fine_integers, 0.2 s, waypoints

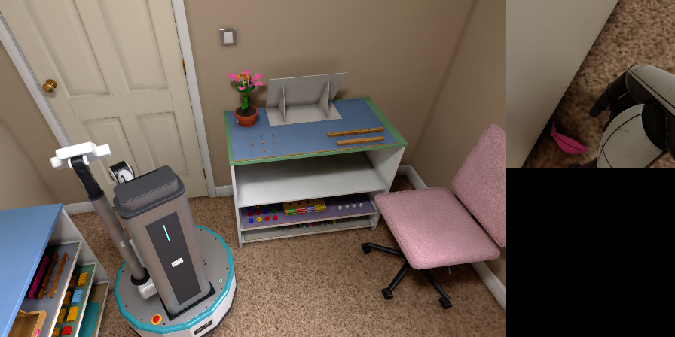R 757 29 83, 59 34 -73, -20 -82 -54, 53, tips 22 15 177, 21 117 178, 9 62 105, -16 57 94, -31 55 84. Base. Camera -992 83 1766, 63 -39 -67, -55 -84 -4
75653,2947,8322,-24997,5029,-7530,5342,2164,1490,17669,2147,11750,17816,892,6175,10510,-1557,5701,9366,-3062,5549,8433,0,0,0

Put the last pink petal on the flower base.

76039,3172,7722,-24955,5089,-7437,4532,2162,1991,17669,2148,11077,17817,894,6182,10572,-1576,5706,9422,-2962,5549,8433,61,4,-4
